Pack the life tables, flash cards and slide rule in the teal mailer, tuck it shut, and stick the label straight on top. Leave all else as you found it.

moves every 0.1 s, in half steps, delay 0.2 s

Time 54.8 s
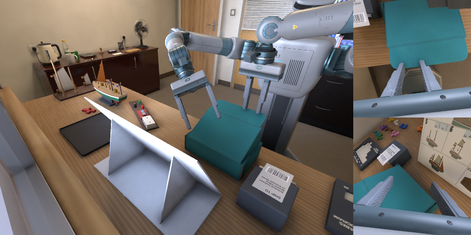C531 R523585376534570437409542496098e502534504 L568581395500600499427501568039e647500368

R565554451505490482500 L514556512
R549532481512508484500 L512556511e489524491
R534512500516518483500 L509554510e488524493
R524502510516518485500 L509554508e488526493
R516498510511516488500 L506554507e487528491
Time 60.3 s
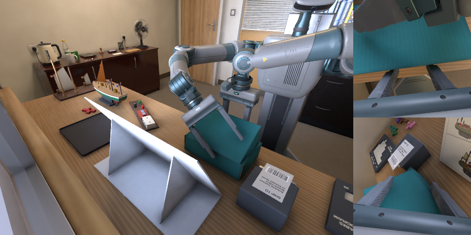C531 R540598363556564447422562493099e508549483 L553602396500600500427500568070e632513370

R505504511487482512500
R505504511489484512500
R507508510489484512500
R507512510489484512500e500508500 L502496501
R507512510489486512500 L506494505
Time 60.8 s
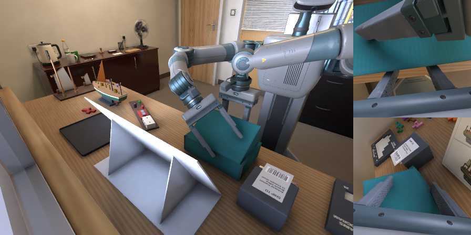C531 R540598364556564447419554478098e507550485 L553602396500600500427500568070e631513371

R507510510489486514500 L512494511
R507510510489486514500 L517494516
R505508511488484514500 L523494522
R505508511486482515500 L529494527
R503510511484480515500 L533488534
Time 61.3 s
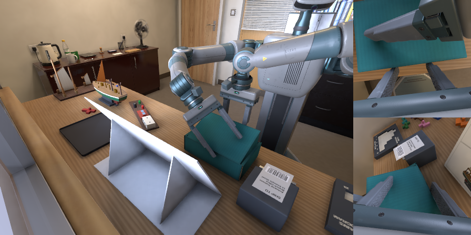C531 R541599366556564448417544466098e506551486 L554602398500600500426500568070e632512370

R504512513482480518500 L533482534
R504512513482480518500 L530476531
R503512511482480518500 L526474525
R503512511484480517500 L521474521
R501512510486482515500 L515478514
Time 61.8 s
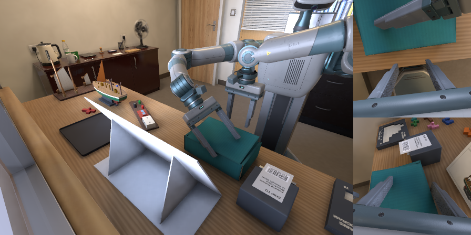C531 R541601368556564447419530450099e505554489 L560599405500600500427500568070e635508370

R500510508488484514500 L509484508
R500508508491488511500
R501506504494492508500
hold
hold
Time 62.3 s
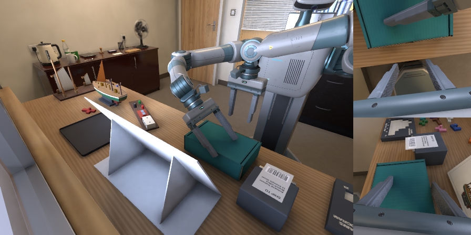C531 R541603370556564448423517438099e505557490 L562596407500600500427500568070e636505370

hold
R499480496 L504498501496506499500
R496460493499498502500 L508496498490514501500
R496444493498488509500 L512492490480526502500e499478519
R495446497497476518494 L516490478470538505496
R498454501498462528500 L520488461464546505500
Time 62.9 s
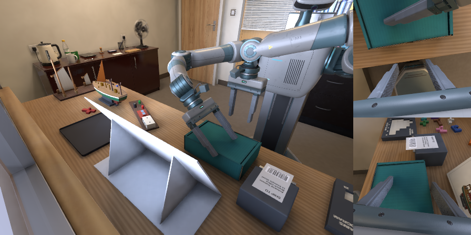C531 R540601370556564448424516437098e505556490 L563596407500600498429502570070e636505371

R497460505496452535487 L523490445459552504496
R497466505495446539500 L523490430457554504500
R496470507496444541487e539448436 L525490422457554504496e534472496
R494474508496444543500 L525488415456554505500
R492474507496444543488 L524488413456554505497
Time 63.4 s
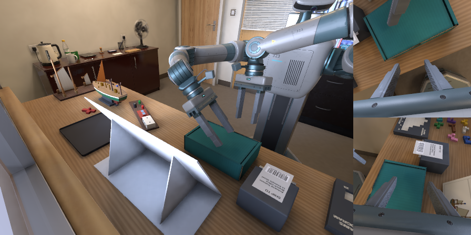C531 R539592370555574461442501419080e509548481 L566594398492596474454520587063e639498374

R492476507496444543500 L526488411456554505500
R491478505496444541487 L525488409457554504497
R489478505496444541500 L527490410457554504500
R489478503496444541488 L528492412457554504500
R489478503496444543500 L529496414456554505500e586538439
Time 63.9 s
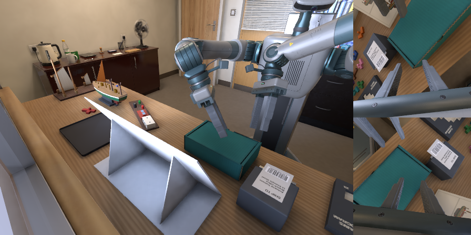C531 R537587371543588479481486403042e517537470 L571592379474584452488547587053e650494370

R489478503496444543492 L527498415456556505500e602570421
R489478503496444543500 L525502415456556505500e617600411
R486478502496444541500 L521504416458554506500e630618413
R486480502496444541500 L515506425458552506500e631626423
R485478500496444541500 L508508435460548506500e622624440
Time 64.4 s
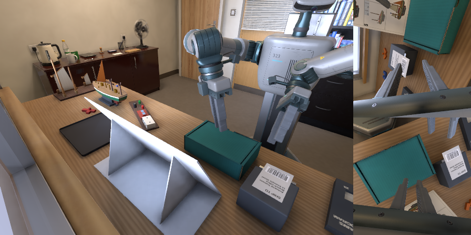C531 R534583371521597489527484405022e524529463 L576592361450566444519572567053e670503357

R487480500496446541500 L502510449468536505500e587592463
R487480500494448537500 L497510463480524504500e555560481
R490480501496460528500 L496506480e525528493
R490482503498474520500 Le511518495
R494488502499486511500 L500500500498502501500
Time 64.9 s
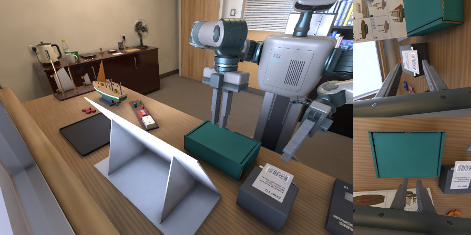C531 R532579371496599489565495424022e527522463 L578594347431550448533586539053e692524346

L501498502498500501500
hold
hold
hold
hold
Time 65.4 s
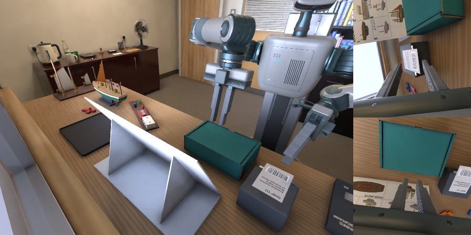C531 R530577370488599487574500433022e527519463 L578595346430549449533587537053e694526345

hold
R497498505 L497496505
hold
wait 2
R501498504
hold
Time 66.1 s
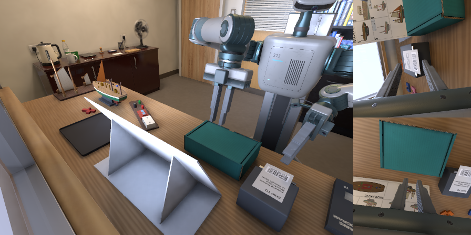C531 R530577371488599487574500433022e527519464 L577594346430549449533587537053e693526345

hold
L492506494
L483514486
L475522478
L472524477500502500480
L478520482
L486512488500502500460
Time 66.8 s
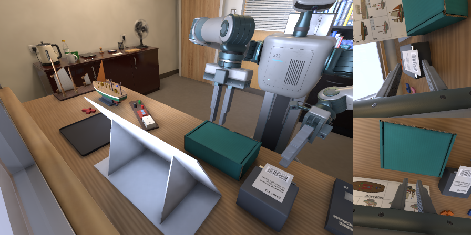C531 R530577371488599487574500433022e527519464 L575596344430549449533587537053e692527345

L495504497500500500466
L498498501e494498500
Le492496502
hold
hold
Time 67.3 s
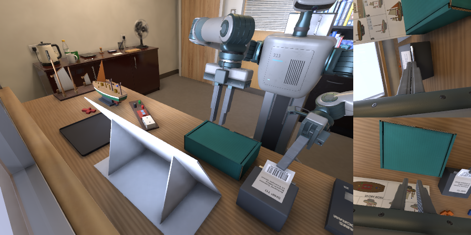C531 R530577371488599487574500433022e527519464 L572599341429549449534587537000e690529344

hold
hold
L502488506
L500476506
L499460504
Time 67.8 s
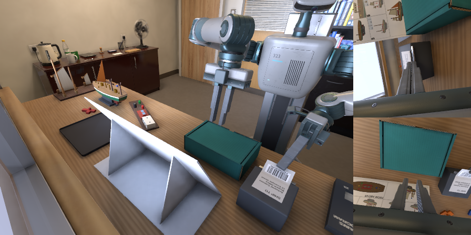C531 R530577371488599487574500433022e527520464 L572599341429548449533587536000e690529344

L499450504
L498442501
L498438501e508456512
L495436506498500501500e504456513
L490436516497500503500e493460512
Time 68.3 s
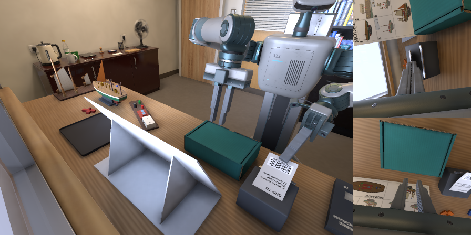C531 R530577371488599487574500433022e527520464 L572590341429549449534587537000e691523346

L473450543493500506500e461474510
L457468571490500509500e423488508
L445486594490500509500
L440494606490500509500
L440498608490500507500e369506523
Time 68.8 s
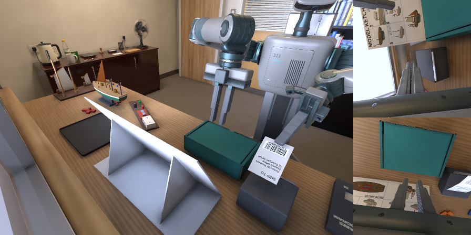C531 R530577371488599487574500433022e527519464 L567580348428545447531589533000e687516348

L440500608492500507500e367506529
L442504607492500507500e363508539
L440504606494500508500e367512544
L441508603493500506500e371518549
L443508596495500506500e382520552
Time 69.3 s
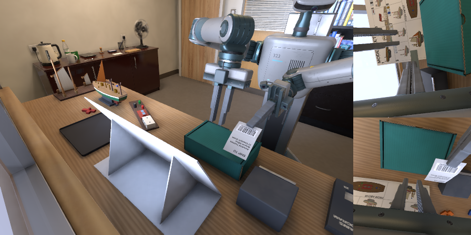C531 R530577371488599487574500433022e527519464 L555581370426537445526593528000e661516353

L455508578e407518545
L469506557499500502500
L484502532
hold
hold
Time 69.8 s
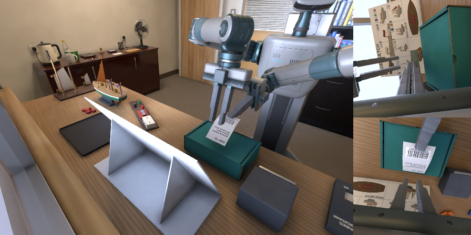C531 R530577371489599487574500433022e527519464 L544582387425534444523594525000e638519363

hold
L501498502
hold
hold
L502498499
hold
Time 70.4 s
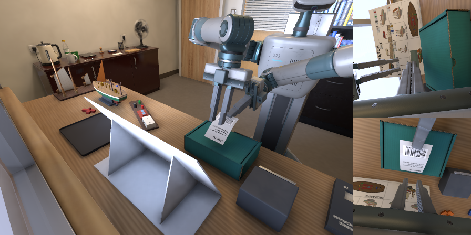C531 R530577371489599487574500433022e527519464 L544583388425534444523594525000e636520364

hold
L502510501
L505520503500502500500
L505528503
R501502502 L504528501
R503516503 L502528501
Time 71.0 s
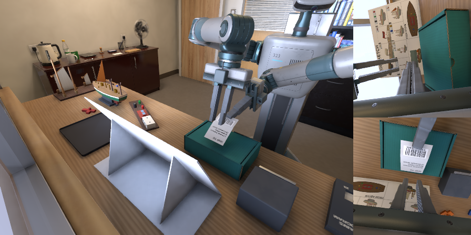C531 R530577371489599487574500433022e527519464 L544584388424534444523594525000e636521363

R502534506 L503528503
R502548508 L506528507e490522501
R502554508 L510530512e488522502
R504556507 L512532513e485524505
R504556505500502500500 L512532513
